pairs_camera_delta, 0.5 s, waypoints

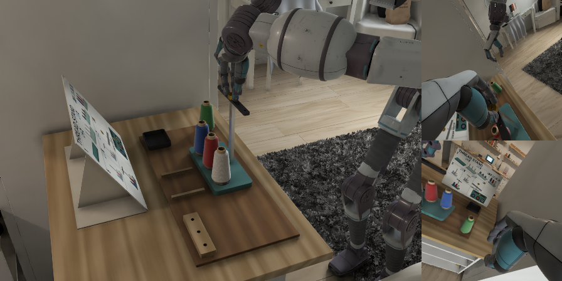R 84 -277 1541, 0 84 54, -98 12 -18, 31, tips 22 32 153, 33 84 155, 9 84 154. L 64 -139 1201, 0 84 55, 28 53 -80, 17, tips 21 -39 153, 34 -76 154, 8 -76 154. Camera 807, 0 -84 -54

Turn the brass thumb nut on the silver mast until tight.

R: position x=+0 y=+0 z=+1 rotation rx=-0.2 ry=-0.2 rz=+0.0 grip=+1 thumb thumb_x=+0 thumb_y=+0 thumb_z=+0 index index_x=+0 index_y=+0 index_z=+0 middle middle_x=+0 middle_y=+0 middle_z=+0 | L: position x=+1 y=+0 z=+1 rotation rx=-0.2 ry=+3.1 rz=+2.1 grip=+1 thumb thumb_x=+0 thumb_y=+1 thumb_z=+0 index index_x=+0 index_y=-1 index_z=+0 middle middle_x=+0 middle_y=-1 middle_z=+0
